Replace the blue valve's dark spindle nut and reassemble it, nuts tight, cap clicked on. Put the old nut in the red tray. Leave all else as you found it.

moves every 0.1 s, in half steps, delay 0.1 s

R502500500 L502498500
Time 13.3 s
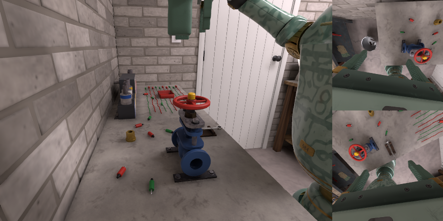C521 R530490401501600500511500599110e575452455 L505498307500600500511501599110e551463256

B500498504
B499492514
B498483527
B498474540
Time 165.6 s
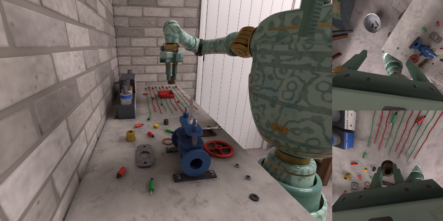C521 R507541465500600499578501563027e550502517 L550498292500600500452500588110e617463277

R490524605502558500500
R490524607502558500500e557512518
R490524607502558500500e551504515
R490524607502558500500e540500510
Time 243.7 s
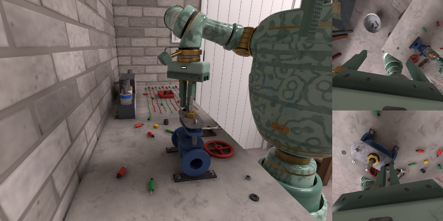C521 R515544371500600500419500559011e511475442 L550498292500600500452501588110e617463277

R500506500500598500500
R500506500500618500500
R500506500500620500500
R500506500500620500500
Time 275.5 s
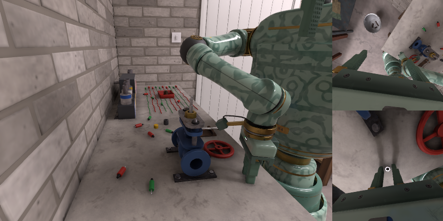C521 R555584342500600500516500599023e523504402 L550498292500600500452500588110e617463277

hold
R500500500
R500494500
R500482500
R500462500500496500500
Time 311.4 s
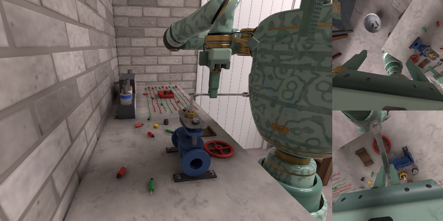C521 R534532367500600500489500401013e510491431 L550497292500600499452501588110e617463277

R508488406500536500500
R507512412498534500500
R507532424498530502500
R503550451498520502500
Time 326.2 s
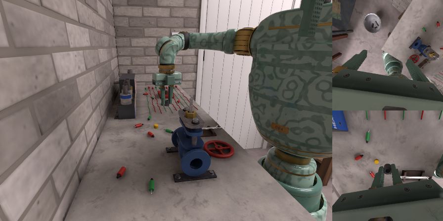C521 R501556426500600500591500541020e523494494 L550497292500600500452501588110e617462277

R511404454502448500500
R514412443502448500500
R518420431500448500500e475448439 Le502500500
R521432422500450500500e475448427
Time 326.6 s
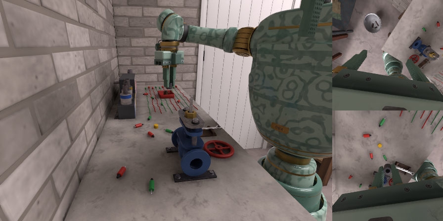C521 R504534412500600500564500576020e518481483 L550498292500600500452501588110e617462277

R521444414500450500500
R522456408500450500500
R523466401500450500500
R525476399498448500500
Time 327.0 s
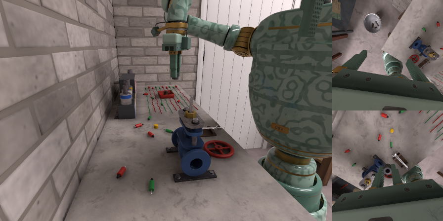C521 R509524392500600501531499595020e514472464 L550497292500600499452501588110e617462277

R525484399498448500500
R525492399498452500500
R523498399498458500500
R521508414498468500500
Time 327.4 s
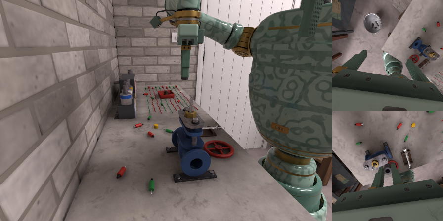C521 R514522373500600501499499600020e513469448 L550497292500600499452501588110e617462277

R514518435498480502500
R508524460498490500500
R504526485
R500520498
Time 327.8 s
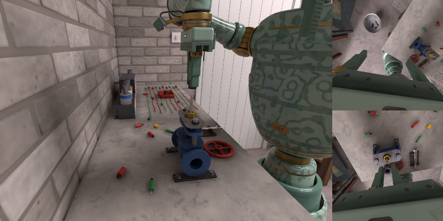C521 R517526360500600500485500599020e514471433 L550498292500600500452501588110e617462277

hold
hold
hold
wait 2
R500510502
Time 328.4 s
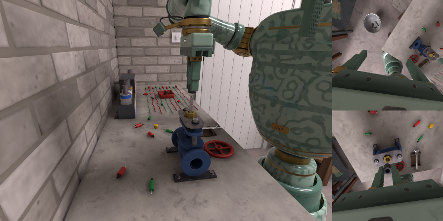C521 R517528360500600500485500599020e513472433 L550498292500600500452500588110e617462277

R500520500
R500522500
R500518502
R500510502
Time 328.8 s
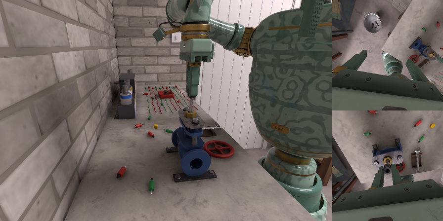C521 R517532360500600500485500599020e513474433 L550498292500600500452500588110e617462277

hold
hold
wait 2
R502508502
R500518502
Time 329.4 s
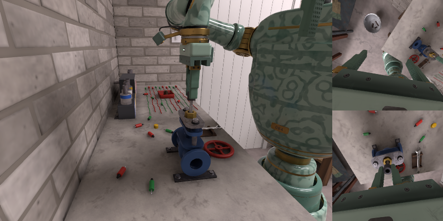C521 R517533360500600500485500599020e513475433 L550498292500600500452500588110e617462277

R500528500
R500534500
R500530502
R500522502
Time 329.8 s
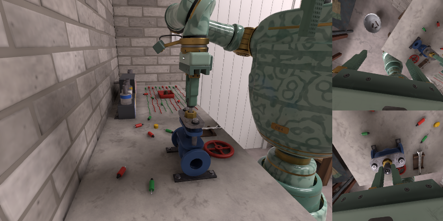C521 R517538360500600500485500599020e512478433 L550498292500600500452500588110e617462277

R500510502500500502500
R500502500
hold
hold
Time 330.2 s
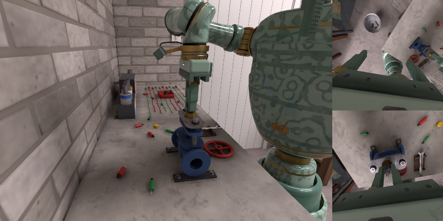C521 R517541360500600500485500599020e511479432 L550497292500600500452500588110e617462277

hold
R500500500500500500515
hold
hold
hold
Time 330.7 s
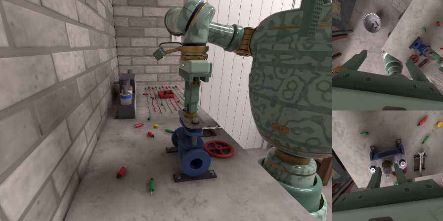C521 R517542360500600500485500599035e511479432 L550498292500600500452501588110e617462277

R502492502
R502482502
R504464501
R507444503
R522444511
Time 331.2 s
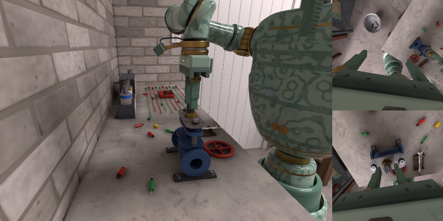C521 R517536361500600500485500599035e512475433 L550498292500600500452501588110e617462277

R542460522
R562488533
R577514541
R579544543
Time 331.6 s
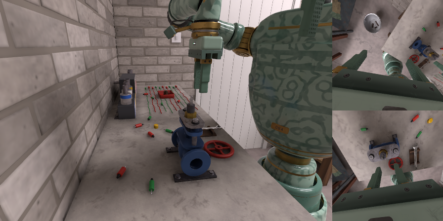C521 R525529365499600500485500599035e513472436 L550497292500600500452500588110e617462277

R570568538
R555588530502498498500
R540600522
R527606516
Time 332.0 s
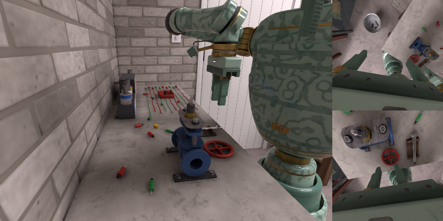C521 R541546373500600500485500599035e510483438 L550497292500600500452500588110e617462277

R518606509
R513600506e497568490
R507590503e499562492
R502568502e501546494
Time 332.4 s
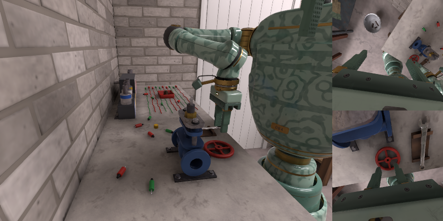C521 R544566375500600500484500599035e509494436 L550497292500600500452500588110e617462277

R502544502
R502522502
R500508500
hold
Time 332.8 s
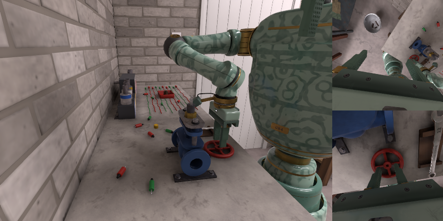C521 R545577375500600500484500599035e509501435 L550497292500600500452501588110e617462277

hold
hold
hold
R500498502500500500540
R500498502500500500540
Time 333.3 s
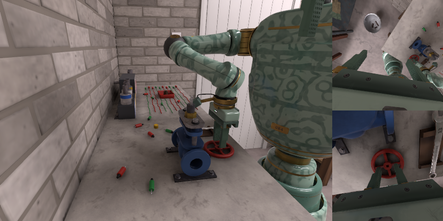C521 R545577375500600500484500599035e509501435 L550497292500600500452500588110e617462277

R502500500500500500540
R502500500500500500534
hold
hold
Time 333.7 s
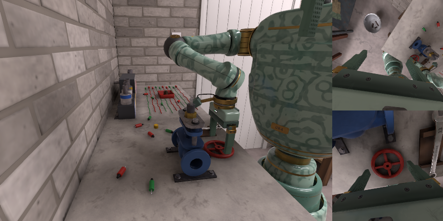C521 R545577375500600500484500599109e509501435 L550498292500600500452500588110e617462277

R500506500
R500518500
R500528500500498500500
R500528500
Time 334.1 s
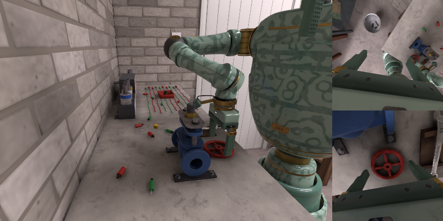C521 R545580375500600500484500599109e509503434 L550497292500600500452500588110e617462277

R502520502
R502508502
hold
hold
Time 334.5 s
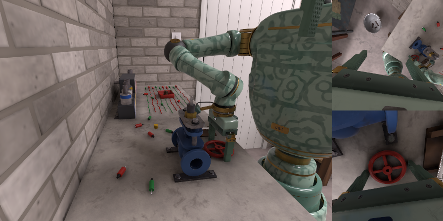C521 R545584375500600500484500599109e510505434 L550497292500600500452500588110e617462277

hold
hold
R500500500500500502479
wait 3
R502494500
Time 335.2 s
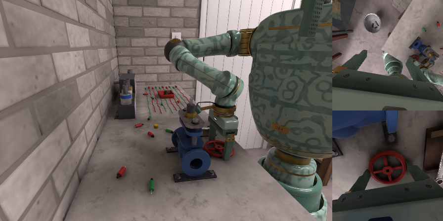C521 R545584375500600501484499599099e510505434 L550497292500600500452500588110e617462277

R502484500
R500466500
R500446502
R500426500
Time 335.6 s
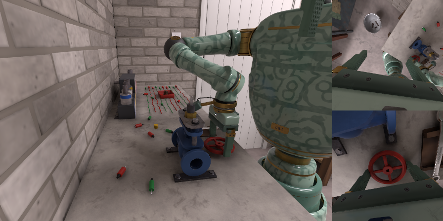C521 R545579375499600500484500599099e509503434 L550498292500600500452500588110e617462277

R498410498
R495402497
R493400497
R489400494
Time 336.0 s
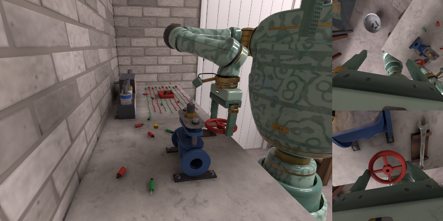C521 R543556375499600500484500599099e509488437 L550498292500600500452500588110e617462277

R482400491500502500500
R474402486
R467406481
R456416476
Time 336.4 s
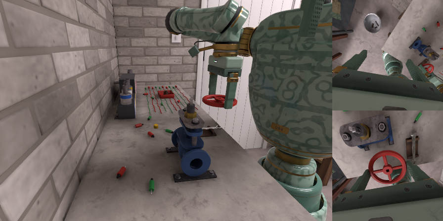C521 R539538372500600500484500599099e511478438 L550498292500600500452501588110e617462277

R443430470
R434450465
R430470462
R436494465
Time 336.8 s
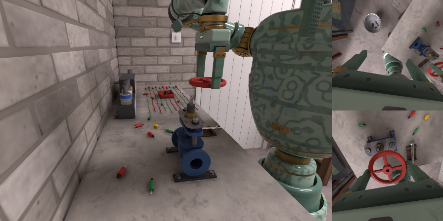C521 R526524365500600501484499599099e514469437 L550498292500600500452501588110e617462277

R454516475
R472526486
R489526496
R500518500
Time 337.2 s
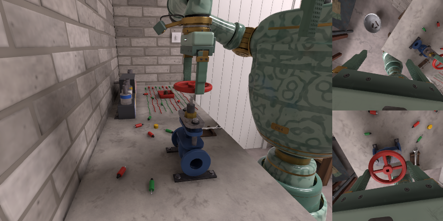C521 R517528360500600501484499599099e514470432 L550498292500600500452501588110e617462277

hold
hold
hold
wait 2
R500510500
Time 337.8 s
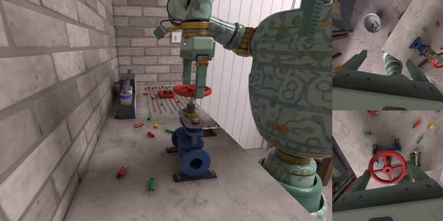C521 R517529360500600501484499599099e514471432 L550498292500600500452500588110e617462277

R500520500
R500514500
hold
R502498502
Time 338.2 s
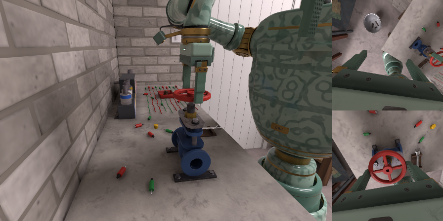C521 R517532360500600501484499599099e513473432 L550498292500600500452501588110e617462277

hold
hold
hold
R500506500
R500512500
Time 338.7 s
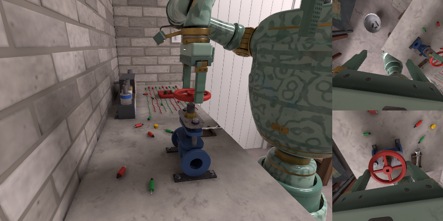C521 R517533360500600501484499599099e513473432 L550498292500600500452500588110e617462277

R502510502
R502502502
hold
hold
hold
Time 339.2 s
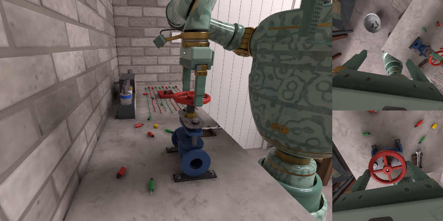C521 R517534360500600501484499599099e513474432 L550497292500600500452500588110e617462277

R500506500
R500512502
R500514502e494518503
R500512500e495518505
R502508500e498508500
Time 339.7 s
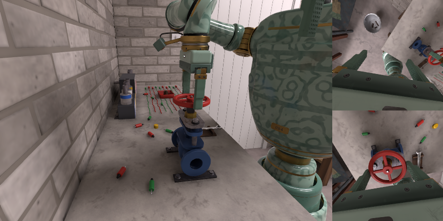C521 R517537360500600501484499599099e512477432 L550498292500600500452500588110e617462277

hold
hold
hold
hold
R500502500498500498511
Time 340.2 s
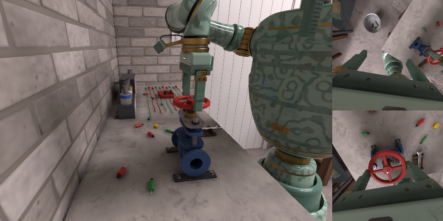C521 R517538360500600501484499599099e512477432 L550498292500600500452501588110e617462277

hold
R500500502500500500500
hold
R502496500
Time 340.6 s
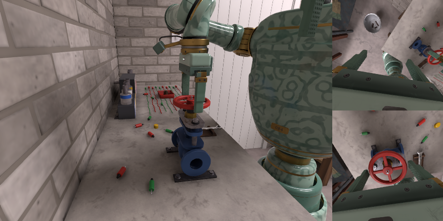C521 R517538360500600500484500599110e512478433 L550498292500600500452501588110e617462277

R502488500
R500478502
R498468510
R491464524
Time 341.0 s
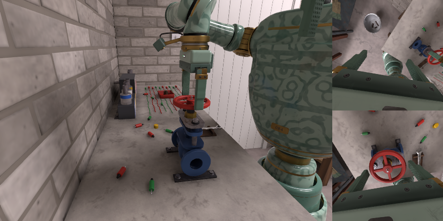C521 R517535361500600500484500599110e512475433 L550498292500600500452500588110e617462277

R479472548
R468486572
R461498589
R458504595
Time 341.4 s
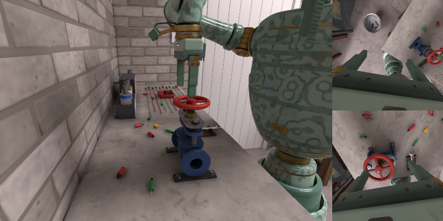C521 R512530370500600500484500599110e512473443 L550498292500600500452500588110e617462277

R458510597
R458518597
R458528595
R459538591
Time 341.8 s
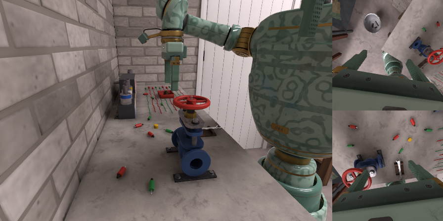C521 R503532391500600500484500599110e513475463 L550498292500600500452500588110e617462277

R462552585
R465564576
R471576565500500500500
R478588554
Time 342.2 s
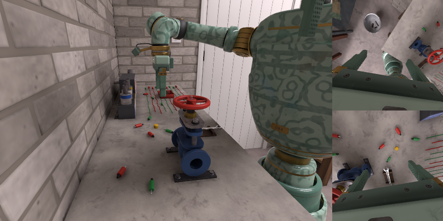C521 R493546411500600500484500599110e516484481 L550497292500600500452500588110e617462277

R482596539
R486598528
R492590515
R497576509
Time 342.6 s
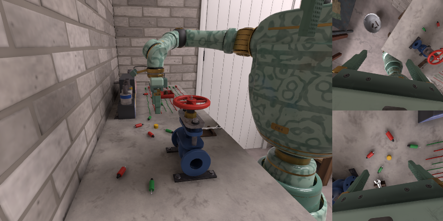C521 R490564419500600500484500599110e517491484 L550497292500600500452500588110e617462277

R499552504
R500532502
R502514500
hold
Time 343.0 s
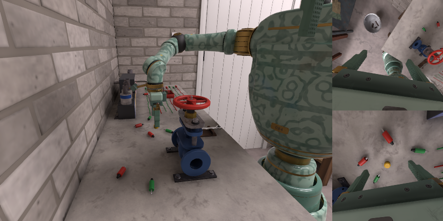C521 R489577420500600500484500599110e516497482 L550497292500600500452501588110e617462277

hold
hold
R500498500
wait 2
R500498500500500500460
R500498500500500500460
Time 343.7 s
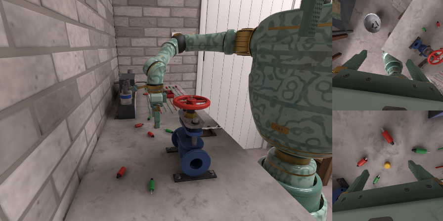C521 R489577420500600500484500599110e516497482 L550498292500600500452501588110e617462277

R502500500500500500460
R502500500500500500463
hold
hold
